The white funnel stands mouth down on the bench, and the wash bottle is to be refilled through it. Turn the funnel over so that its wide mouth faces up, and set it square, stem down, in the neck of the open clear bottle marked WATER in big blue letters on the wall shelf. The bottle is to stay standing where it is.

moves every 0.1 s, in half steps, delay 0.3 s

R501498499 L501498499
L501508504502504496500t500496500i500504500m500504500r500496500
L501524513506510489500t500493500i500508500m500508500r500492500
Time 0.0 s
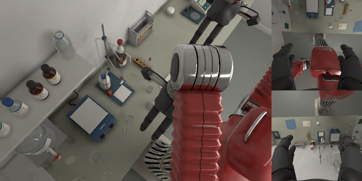C568 R560624348500600500438500422126t518426647i518574647m482574647r482426647e631606339 L522624285500600500562500578126t518574647i518426647m482426647r482574647e525606214

L502544523512516483500t500490500i500510500m500510500r500490500
L502556528516520477500t500490500i500510500m500510500r500490500
L502566534519522474500t500491500i500510500m500510500r500490500e441530481
L501570537522524474500t500493500i500511500m500511500r500489500e440536482
L504576537524522475500t500495500i500511500m500511500r500489500e437542482
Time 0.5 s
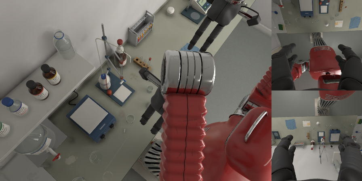C568 R560624348500600500438500422126t518426647i518574647m482574647r482426647e631606339 L523630288509599505568490573114t518565647i518435647m482435647r482565647e520608212

L507582537525522474500t500495500i500510500m500510500r500490500e433548483
L507586540526520476500t500494500i500504500m500504500r500496500
L507590540528518477500t500493500i500504500m500504500r500496500
L508598541531516477500t500499500i500508500m500508500r500492500
L510604543533514477500t500486500i500527497m500527497r500473497e435568492
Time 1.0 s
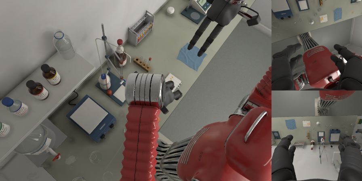C568 R560624348500600500438500422126t518426647i518574647m482574647r482426647e631606339 L525650299534592520575461553088t518554647i518451647m482451647r482549647e504617208

L510604543533512480500t500501500i500499500m500499500r500501500e444568495
L511608541533510483500t500499499i500493500m500493500r500507500e445574499
L514610539534506487500t500500499i500490501m500490501r500510501e448578502
L514610539534504490500t500499500i500494500m500494500r500506500e452580507
L516612537533502491500e454582512
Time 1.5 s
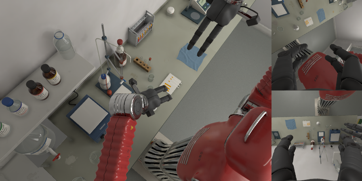C568 R560624348500600500438500422126t518426647i518574647m482574647r482426647e631606339 L527676310554576537571435528067t518546647i518463647m482463647r482537647e487634207

L514608536531500493500t500502500e461582517
L516610535533498497500t500501500e465584518
L517614533533496500500e469590523
L517614530532494503500e475590526
L517612528531492504500e482588530
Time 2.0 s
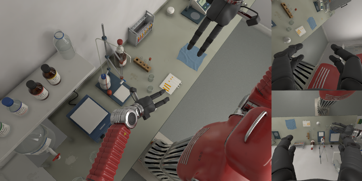C568 R560624348500600500438500422126t518426647i518574647m482574647r482426647e631605339 L531704321561557555565425506077t518547647i518454647m482454647r482546647e475654210

L517612528532490508500
L519614526532488511500
L520612525529488514500
L520614522529486517500
L522614521529484519500
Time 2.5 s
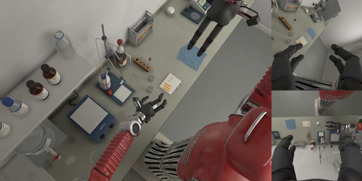C568 R560624348500600500438500422126t518426647i518574647m482574647r482426647e631606339 L535734329555541573569428489078t518547647i518453647m482453647r482547647e469677217

L521614519527482524500
L519610518526482528500
L518606513524482529500e534602545
L518602511523482531500e540620520
L517598509520482530500e546616514
